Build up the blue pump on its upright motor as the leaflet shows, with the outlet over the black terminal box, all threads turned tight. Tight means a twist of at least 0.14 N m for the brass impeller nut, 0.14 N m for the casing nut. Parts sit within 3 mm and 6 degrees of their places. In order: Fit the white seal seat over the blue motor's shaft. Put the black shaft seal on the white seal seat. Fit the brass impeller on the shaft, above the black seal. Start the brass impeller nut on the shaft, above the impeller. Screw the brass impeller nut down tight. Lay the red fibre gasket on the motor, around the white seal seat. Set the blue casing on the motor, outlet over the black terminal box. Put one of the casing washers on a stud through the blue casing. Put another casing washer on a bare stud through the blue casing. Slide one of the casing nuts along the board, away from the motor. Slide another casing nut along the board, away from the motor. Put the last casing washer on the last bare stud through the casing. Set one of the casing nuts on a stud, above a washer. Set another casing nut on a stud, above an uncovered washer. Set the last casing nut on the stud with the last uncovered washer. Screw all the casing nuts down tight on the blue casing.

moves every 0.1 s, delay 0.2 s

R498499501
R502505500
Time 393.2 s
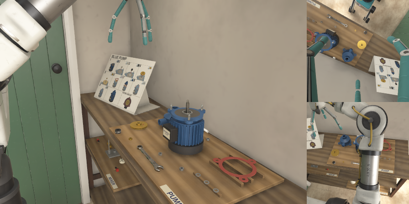C518 R483515484500600500459500591175t500404700i583548700m417548700e478460394

R509515498
R517527496
R524536495e518517492
R530544493e520520491
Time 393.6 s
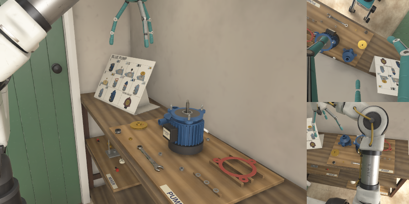C518 R485519483500600500459500591175t500404700i583548700m417548700e479461393

R534550493e522524491
R535552492e523527491
R533550493e521527493
R528543493500500499500e517523495
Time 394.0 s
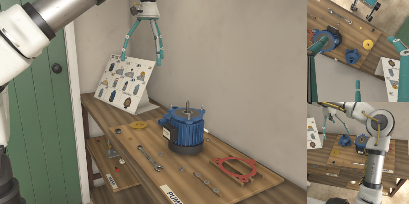C518 R497535481499600500459500591175t500404700i583548700m417548700e486468390

R523535495
R515524497
R507512499
hold
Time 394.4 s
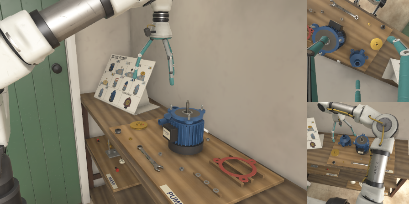C518 R508551478500600500459500591175t500404700i583548700m417548700e492476388

hold
R498499500
hold
Rt500502501i499500500m501500500
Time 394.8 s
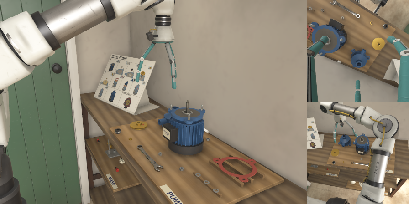C518 R509553478500600500459500591175t500404700i583548700m417548700e494478387

Rt500531511i489495505m510494505
Rt500580514i458480514m540476514
Rt500617499i432467513m565461514
Rt500630464i434467506m563462506
Rt500586462i462481500m535479500
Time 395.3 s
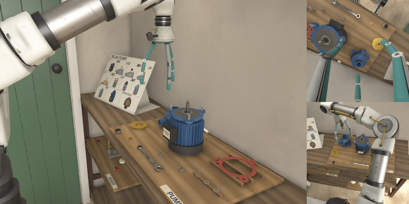C518 R509553478500600500459500591096t500467715i555535711m443532711e494478387

Ri488495500
Rt500507494i496498500m506497499
Rt500493505i494495494m505497495
Rt500464520i499495477m503499478
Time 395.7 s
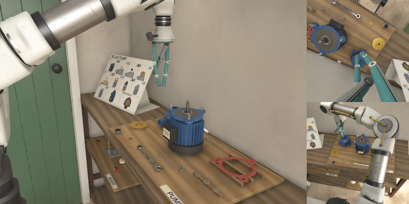C518 R509553478500600500459500591052t500576676i505511714m491504714e494478387

Rt500439524i508498450m495505451
Rt500439515i512501446m493508444
Rt500465503m488511463
Rt500474506i502504485m496507482
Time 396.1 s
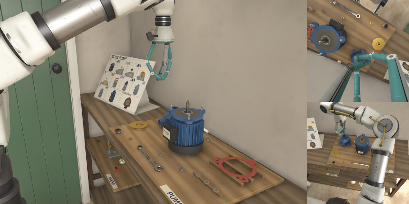C518 R509553478500600500459500591015t500530697i506504676m496498674e494478387

Rt500494500i504502494m496503494
Ri502501494
R500500501i501500495
R507506503499498498500
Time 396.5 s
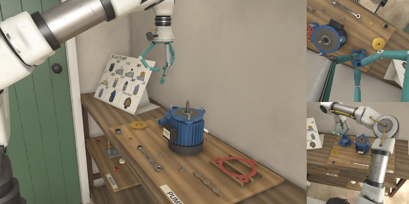C518 R509553478500600500459500591008t500500700i513508649m487507646e494478387

R516513505499495497500
R525521508498491494500
R532527510498487491500e503518515
R537533511497483488500e502519518
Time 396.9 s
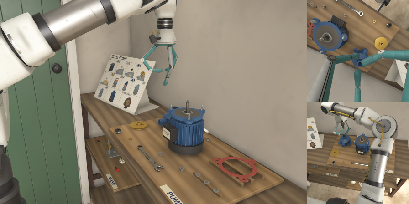C518 R513556479502600499456502590008t500500700i514508646m486507646e494480389

R541535511496479486500e501519519
R541537511494478484500
R540537511493477484500
R540537511491477484500
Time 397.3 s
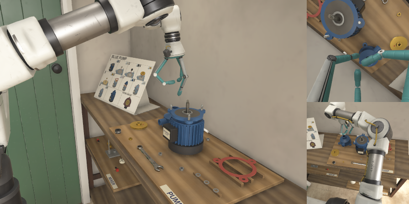C518 R528568483517599497438513577008t500500700i514508646m486507646e495486395

R540538512491478484500
R542541512490479485500e496532526
R540542512491481486500e495532524
R533541509492486489500
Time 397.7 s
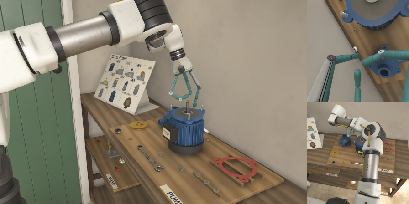C518 R545582486537593494423534555008t500500700i514508646m486507646e495496402

R523538506495491492500
R512532503
R503525501499498498500
R499514500
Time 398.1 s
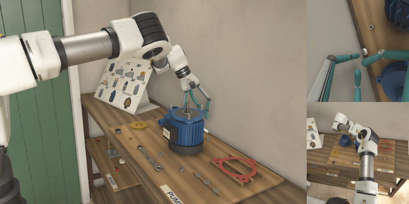C518 R558597489548587492420548538008t500500700i514508646m486507646e493507410

hold
hold
hold
hold
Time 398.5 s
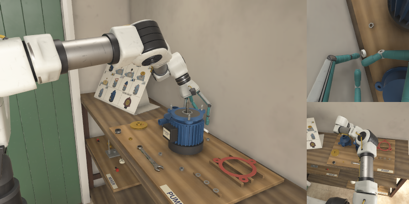C518 R558602489549587492421548537008t500500700i514508646m486507646e493512411

hold
R498498500
hold
hold
R498498501
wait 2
R499499500
R500504501
R501509501501499499500
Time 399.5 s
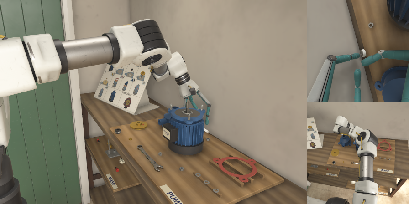C518 R558602490549587492421548537008t500500700i514508646m486507646e493512411

R501512502
R500511501
R500510501500500500500
R499508501
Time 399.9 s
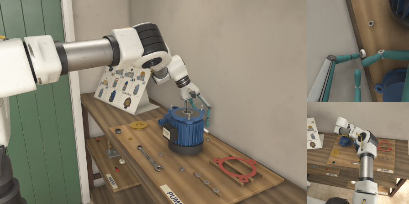C518 R559605490550586493421549536008t500500700i514508646m486507646e493514411

R499507500
R498505500
hold
hold
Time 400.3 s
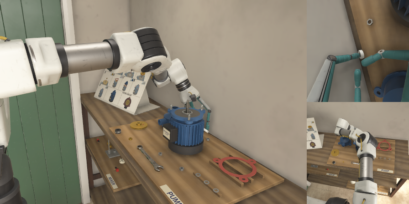C518 R559609490550587493421548536008t500500700i514508646m486507646e493516412

hold
hold
R498498500e498500503
R497497499t500501500e499499502
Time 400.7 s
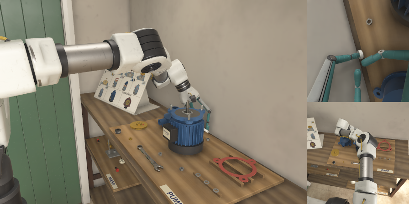C518 R559609490550586493421549536009t500500700i514508646m486507646e493517412

R495496499e499497501
R495496498
R494497498
R494497497
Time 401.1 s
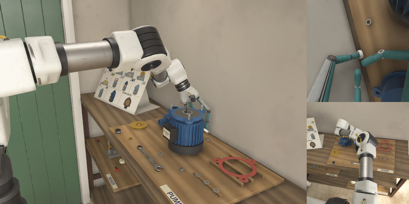C518 R558609490550586493421549536008t500500700i514508646m486507646e493516412

R493498497
R492498496
R492498496
R491498496
